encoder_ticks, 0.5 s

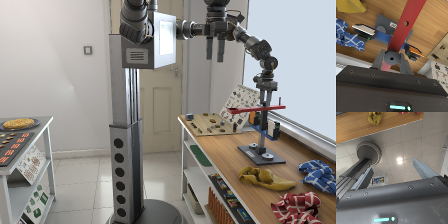R joints -28 138 27 110 -63 34 113, 460 -421 557, 0 0 -100, 48 -88 0, 110. L joints 96 -9 -141 49 -49 36 -162, 653 72 295, 0 0 -100, -62 78 0, 38. Torso joints 932. Base. Camera 630 -1441 629, -31 92 -26, 95 32 0
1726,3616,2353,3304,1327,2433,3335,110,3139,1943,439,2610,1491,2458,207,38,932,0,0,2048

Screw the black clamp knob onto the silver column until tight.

1727,3616,2354,3305,1327,2433,3336,110,3141,1944,440,2611,1490,2460,208,33,933,0,0,2048
